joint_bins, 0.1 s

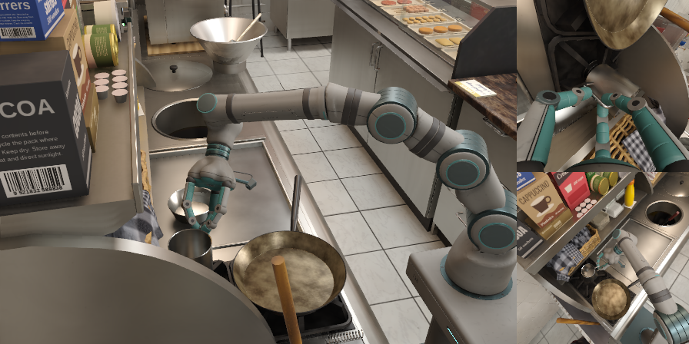R joints 29 35 15 52 52 86 -102, 687 -164 1043, 34 71 -62, 26 56 79, 13, tips 0 -33 179, 6 4 177, -7 4 177. Camera 756 765 1840, -18 -81 -57, -98 22 0

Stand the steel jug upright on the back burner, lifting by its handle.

126 130 128 127 129 126 127 13 128 128 128 128 128 128 128 128 128
